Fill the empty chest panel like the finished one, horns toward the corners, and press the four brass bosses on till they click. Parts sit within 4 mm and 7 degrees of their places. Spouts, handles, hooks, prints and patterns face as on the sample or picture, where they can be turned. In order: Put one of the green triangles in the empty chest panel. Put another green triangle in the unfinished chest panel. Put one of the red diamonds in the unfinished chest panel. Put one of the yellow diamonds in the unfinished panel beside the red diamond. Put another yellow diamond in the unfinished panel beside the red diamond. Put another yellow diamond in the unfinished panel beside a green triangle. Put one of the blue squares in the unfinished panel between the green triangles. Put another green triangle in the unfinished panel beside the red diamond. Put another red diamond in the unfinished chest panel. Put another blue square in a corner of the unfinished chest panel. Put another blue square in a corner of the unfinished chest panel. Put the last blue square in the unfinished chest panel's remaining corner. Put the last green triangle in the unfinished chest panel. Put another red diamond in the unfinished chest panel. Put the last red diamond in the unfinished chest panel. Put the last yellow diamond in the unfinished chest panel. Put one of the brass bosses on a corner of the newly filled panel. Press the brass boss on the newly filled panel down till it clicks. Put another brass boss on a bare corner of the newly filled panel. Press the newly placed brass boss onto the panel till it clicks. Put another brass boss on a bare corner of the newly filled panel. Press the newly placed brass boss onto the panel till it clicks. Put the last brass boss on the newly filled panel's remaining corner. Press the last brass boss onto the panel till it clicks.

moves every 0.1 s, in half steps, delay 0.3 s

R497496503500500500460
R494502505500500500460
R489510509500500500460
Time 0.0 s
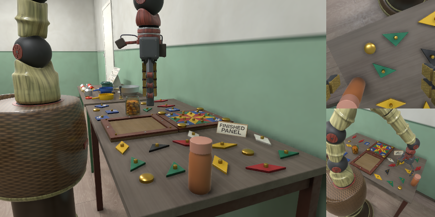C513 R493528416501600500494500600132e420393454

R482526516
R473542524500500500460
R467560529500500500460
R462572533500500500460
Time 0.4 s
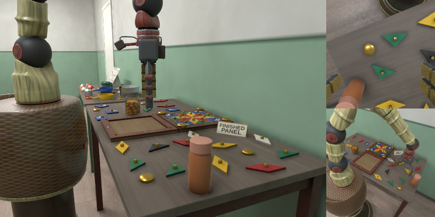C513 R491532418500600500494500600120e420393454

R462582533502500499460
R465586530502500499460
R471588525500500500460
R476586521499500498460
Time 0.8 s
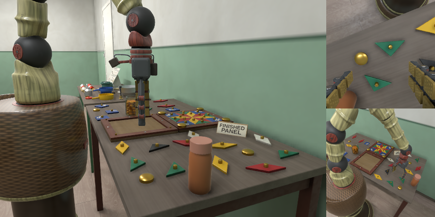C513 R485546424500600500495500600088e424396453

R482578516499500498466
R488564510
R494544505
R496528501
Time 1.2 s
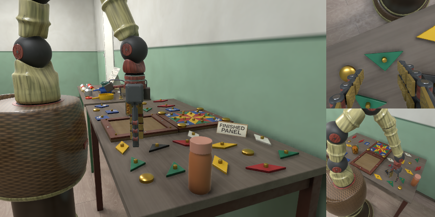C513 R480564428500600500495500600052e433404450

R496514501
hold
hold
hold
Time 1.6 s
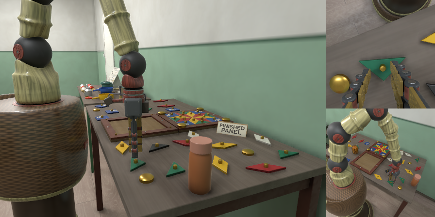C513 R479572429500600500495500600036e438409448

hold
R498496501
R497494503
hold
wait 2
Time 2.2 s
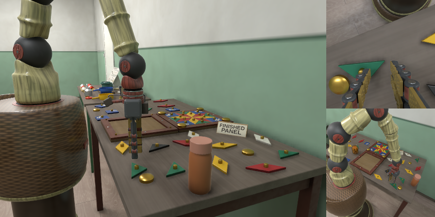C513 R479572429500600500495500600036e437408448

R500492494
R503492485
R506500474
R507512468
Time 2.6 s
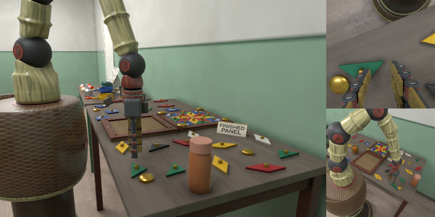C513 R479572429500600500495500600036e437408448

R504518478
R501516492
R497508503
hold
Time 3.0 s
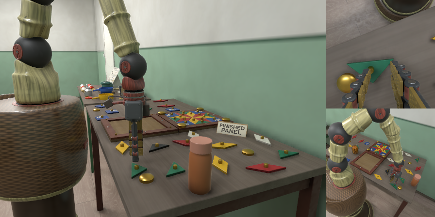C513 R481574423500600500495500600036e439411444

hold
hold
R501498492
R501500483
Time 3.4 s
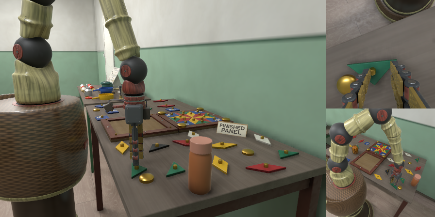C513 R481575423500600500495500600036e440412444

R503500482
R503500485
R502504490
R497510497500500500482
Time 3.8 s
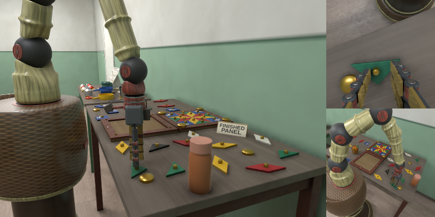C513 R481576420500600500495500600036e440412442

R497514503
R497512503
R498506501
hold
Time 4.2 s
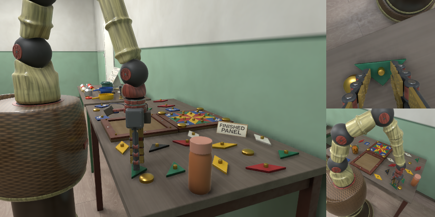C513 R481578419500600500495500600036e441414441

hold
R498496501500500500476
hold
hold
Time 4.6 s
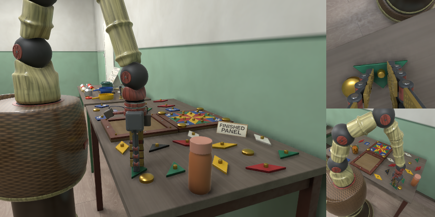C513 R481579419500600500495500600018e442415441

hold
hold
hold
R498490501
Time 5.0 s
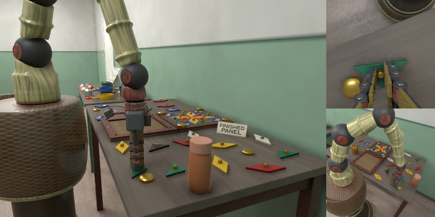C513 R481579419500600500495500600012e442415440

R498478501
R497456508
R490436519500498500500
R481430543500496500500
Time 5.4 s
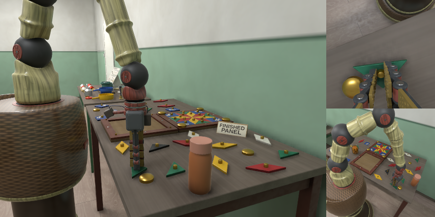C513 R482577419500600500495500600012e441414441

R472438569500494500500
R467456590500494500500
R463472598501494502500
R460488601501492502500
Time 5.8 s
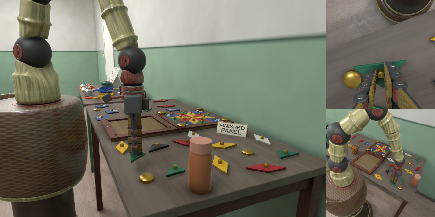C513 R479565427501600500492500600012e432404450

R459496602503492500500
R459498602503492500500
R460498603503492500500
R460498603503492500500
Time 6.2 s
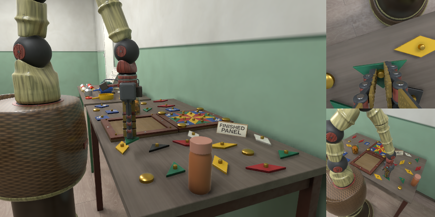C513 R470561450501600499487501599012e426399461

R460498603503492500500
R459498602503492500500
R459498602503492500500
R460500601504492502500
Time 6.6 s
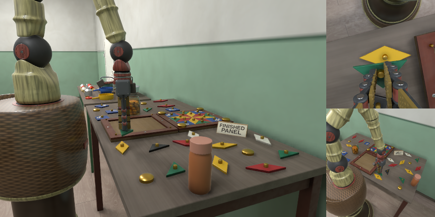C513 R464561469501600499482501598012e421396472

R461498602504492502500
R460500601504492502500
R460500601503494500500
R459506599501494502500e500506555
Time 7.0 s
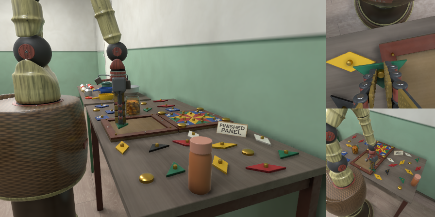C513 R456561491501600499476501597012e417395483

R460512598503492503500e506512559
R467522587504492502500e514520559
R473532566e522528555
R482536540503498500500
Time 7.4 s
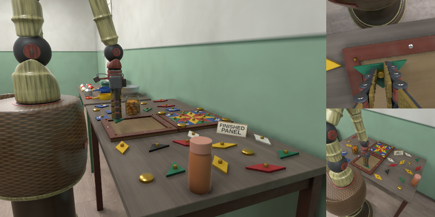C513 R448563512501600499471501596012e415396495

R492532518
R495520504
hold
hold
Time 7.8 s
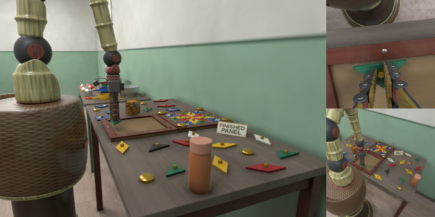C513 R445570522500600500469500595012e419401504

hold
R500498500
R500498503
R498500504500502500500
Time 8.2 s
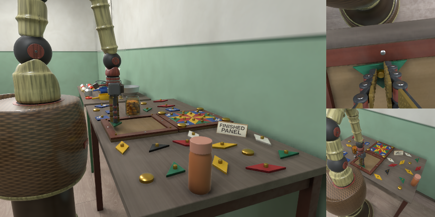C513 R445571522500600500469500595012e420402505

R497500505500504500500
R495500507500504500500
R497500505500504500500
R497502500
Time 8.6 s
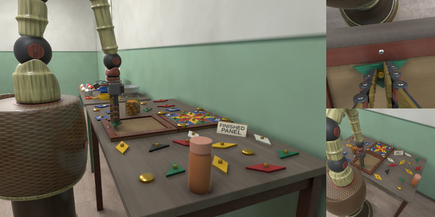C513 R445572523500600500470500595012e420402506

R497506497
R497510497
R499512498
R499512498502500499500
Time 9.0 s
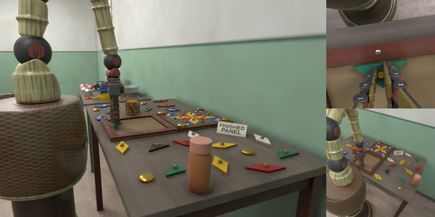C513 R444573524500600500472500596012e421403507

R499510498502500499510
hold
hold
hold
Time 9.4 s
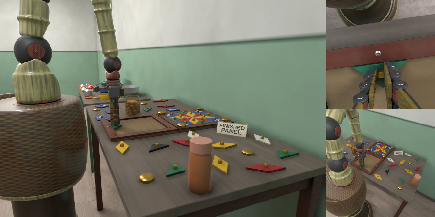C513 R444576524500600500472500596012e423405508

hold
hold
R499490498
R499478498
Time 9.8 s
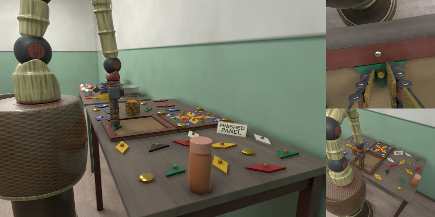C513 R444576524501600500472500596022e423405508

R504460489500500500514
R515442471
R532442448
R548456427
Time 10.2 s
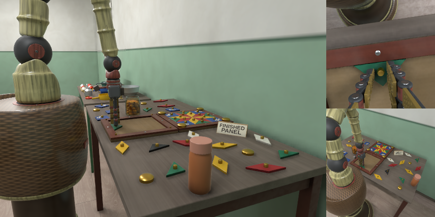C513 R445572524500600500472500596022e421402506

R556474412
R560486408
R562494407
R561496405
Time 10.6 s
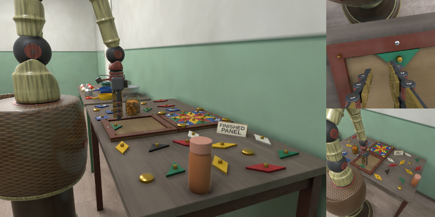C513 R454563510500600501472499596036e418397493

R559498404
R559498404
R561498405
R561498405
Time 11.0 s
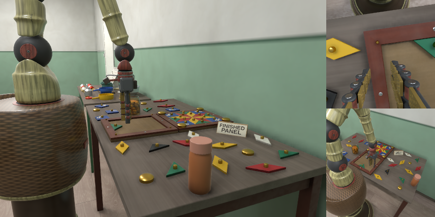C513 R466562491500600501472499596036e424398483

R561498405
R561500405
R561500405
R561498405
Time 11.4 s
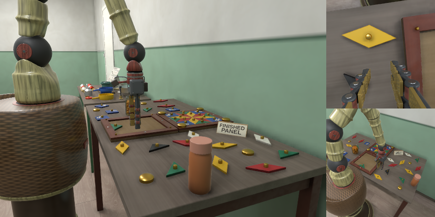C513 R479562471500600501472499596036e431400473

R561498405
R562498407
R562500407
R561502405
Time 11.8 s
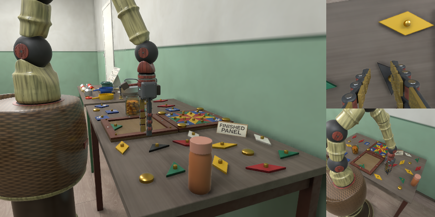C513 R493562449500600501472499596036e437404463

R560510408
R559520412
R548534427
R534544447
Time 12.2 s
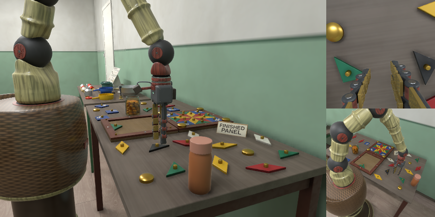C513 R506564430500600501472499596036e444410452

R518546469
R506536489
R500520500
R497506503
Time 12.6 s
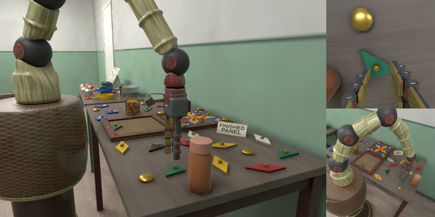C513 R512572420500600501472499596036e452420445

hold
hold
R497506500
R497514500500500500481
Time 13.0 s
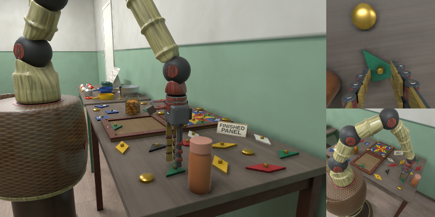C513 R512575419500600500472500596036e454422444

R496516501
R498510501
R497504503
hold
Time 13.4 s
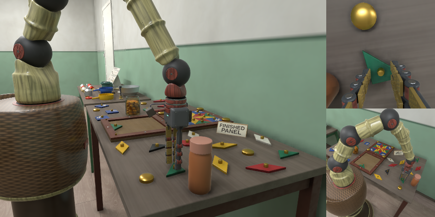C513 R512578419500600500472500596036e455423443

hold
hold
hold
hold
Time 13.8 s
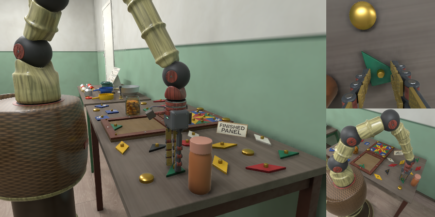C513 R512579419500600500472500596036e455424443

R498496501500500500469
hold
hold
hold
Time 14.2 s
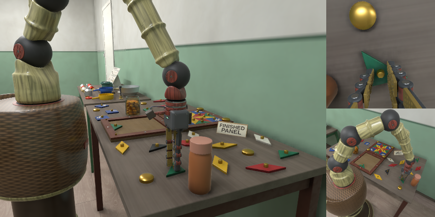C513 R512579419500600500472500596015e455424443

R498494501
R498482501
R497466503
R493440514499502498500
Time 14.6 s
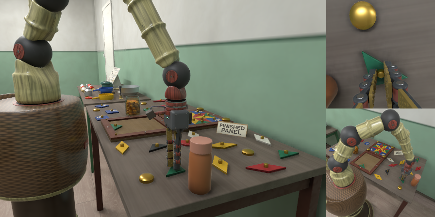C513 R512578419500600500472500596012e455424443

R486422530500506500500
R476422558500510500500
R466440583501514502500
R460462598501518502500
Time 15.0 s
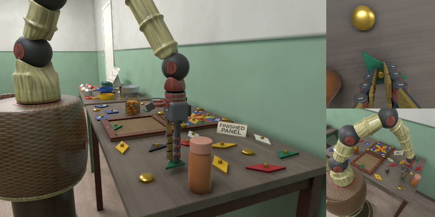C513 R511566423501600500475501597012e450416447

R457478603501520502500
R455492607501520502500
R455498607501520502500
R455498607501520502500
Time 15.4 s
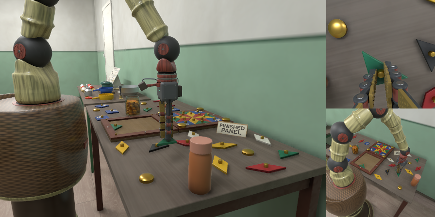C513 R504559441501600499485501599012e442407458

R456498605502520499500
R454498606503520500500
R454498606503520500500
R457498606503520500500
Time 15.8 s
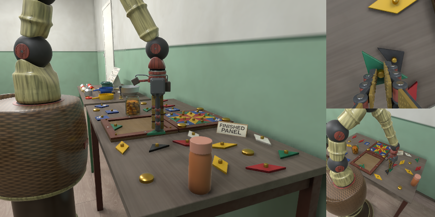C513 R496559463501600499500501600012e437403470

R457498606503520500500
R456498605501520502500
R456498605501520502500
R456498605503520500500
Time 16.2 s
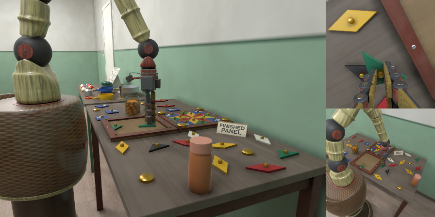C513 R487559485501600499514501599012e432401481

R456498605503520500500
R457498603504520502500
R458498605504520502500
R457498606503520500500
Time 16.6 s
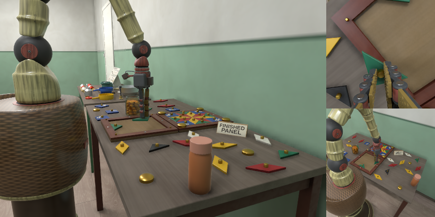C513 R478559508501600498528501596012e427400492

R456498605503520500500
R456500605503520500500
R457504603503520500500
R457512603503518500500
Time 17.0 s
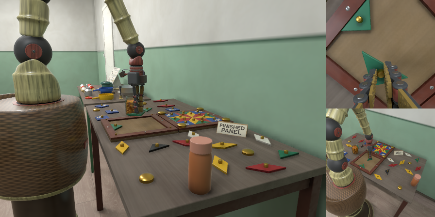C513 R470559530501600499542501591012e423400502

R460524598504518502500
R469540577504514502500
R479548552503510500500
R488544526503506500500
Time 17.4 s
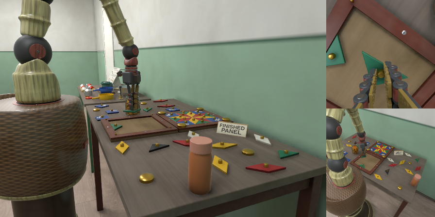C513 R462562551501600499554500584012e421404514

R494532508
R497516497
hold
R499496498500500500500
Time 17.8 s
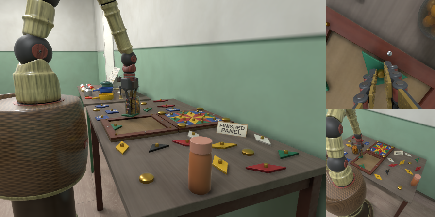C513 R459571559500600500558500582012e423410522

hold
R498498501
R500500500500498500500
R499504498
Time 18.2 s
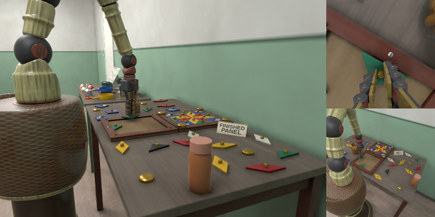C513 R459572559500600500558500582012e424410523

R497508497
R497510497
R497510497
R497508497500500500510
